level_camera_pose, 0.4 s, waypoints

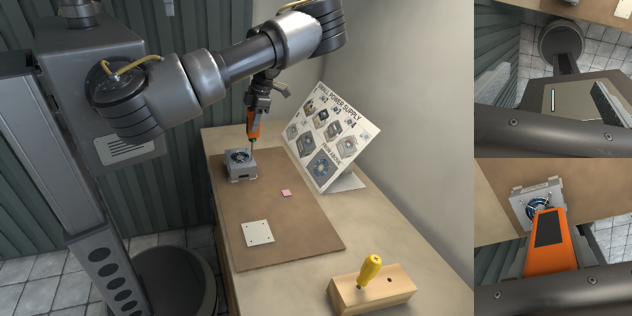R 56 462 773, -17 99 -3, 21 0 -98, 42. L -178 110 785, 0 100 0, 20 0 -98, 110. Base. Camera 703, 0 62 79, 100 -1 0
R514615443483599497521500402042 L456527446500600500520500402110 B500500500

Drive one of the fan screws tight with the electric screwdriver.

R514617443484599496521500402030 L456528446500600500520500402110
